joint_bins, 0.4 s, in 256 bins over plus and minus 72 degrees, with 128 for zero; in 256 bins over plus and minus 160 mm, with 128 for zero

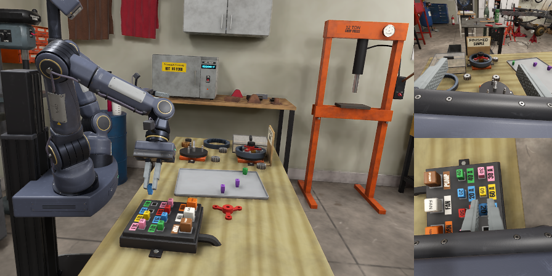R joints 51 10 42 108 116 -76 116, 355 -467 120, -10 -56 -82, -98 18 0, 13. L joints 44 -29 0 140 89 60 49, 360 272 265, 94 -34 -7, -35 -94 -6, 110. Torso joints 409. Base. Camera 411 -1292 472, 11 96 -25, 99 -10 5

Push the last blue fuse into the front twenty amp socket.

128 130 128 129 127 128 129 0 128 128 128 128 128 128 128 255 128 128 128 128
